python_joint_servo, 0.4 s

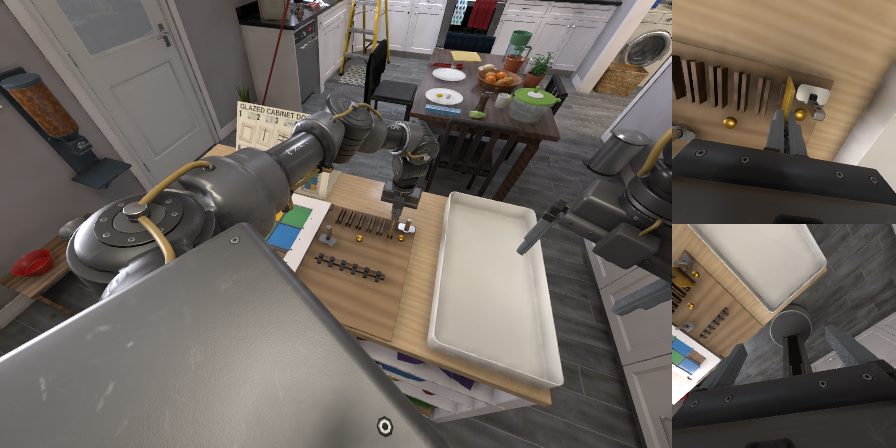R joints 144 -4 -133 106 -31 41 -159, 456 -25 1305, 0 0 -100, 0 -100 0, 110. L joints 82 26 -112 50 -65 10 -34, 633 354 973, 0 0 -100, 47 -88 0, 3. Torso joints 925. Base. Head 48 50. Camera 102 58 1617, 43 48 -77, 74 -67 0
right.servo_j([2.515, -0.076, -2.326, 1.848, -0.535, 0.714, -2.774])
right.gripper.move(0.110)
left.servo_j([1.426, 0.448, -1.955, 0.871, -1.141, 0.178, -0.594])
left.gripper.move(0.003)
torso.move(0.925)
base.move(0.000, 0.000, 0.000)
head.move(0.839, 0.872)

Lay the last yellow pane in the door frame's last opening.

left.servo_j([1.444, 0.460, -1.946, 0.900, -1.158, 0.171, -0.583])
left.gripper.move(0.000)
head.move(0.837, 0.872)
